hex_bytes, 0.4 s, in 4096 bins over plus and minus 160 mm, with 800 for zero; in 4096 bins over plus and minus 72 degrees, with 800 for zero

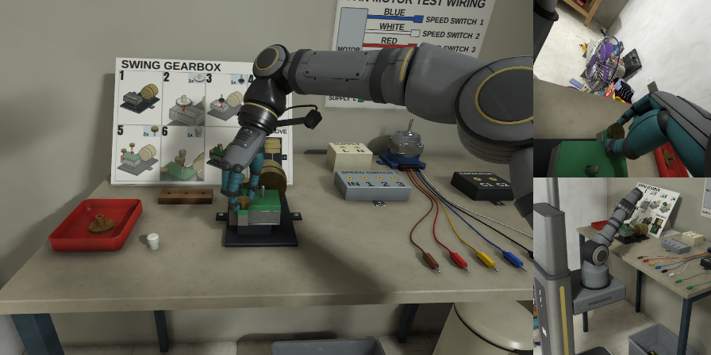R -28 241 425, 1 100 0, -56 0 -83, 13, tips 12 21 104, 13 56 105, 6 36 62. Base. Camera 1179, 2 42 91, 100 -4 0

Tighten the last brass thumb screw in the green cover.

800800800800800800FFF8259867748426A77688017FF7D7800800800
